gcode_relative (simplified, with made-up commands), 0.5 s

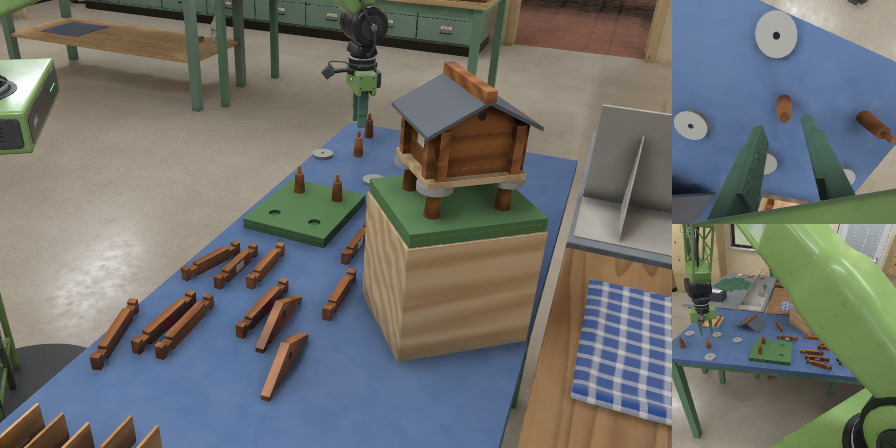R 870 159 86, 0 0 -100, 0 100 0, 36. Base. Camera 475 -1345 676, 19 85 -49, 98 -21 2

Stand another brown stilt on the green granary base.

G91 G1 X-0.1 Y0.4 Z-52.7
